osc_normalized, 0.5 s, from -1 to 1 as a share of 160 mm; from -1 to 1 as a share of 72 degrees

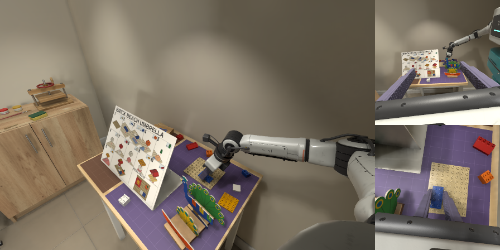R 503 -424 36, 39 8 -92, 20 -98 0, 31. L 378 272 377, 28 -95 -16, -96 -29 4, 128. Base. Head -37 32. Camera 142 -54 618, 68 -51 -53, -60 -80 0

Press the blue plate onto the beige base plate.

[0.010, 0.001, -0.045, 0.000, 0.000, 0.000, 1.00, 0.000, 0.000, 0.000, 0.000, 0.000, 0.000, -1.00, 0.000, 0.000, 0.000, 0.000, 0.000]
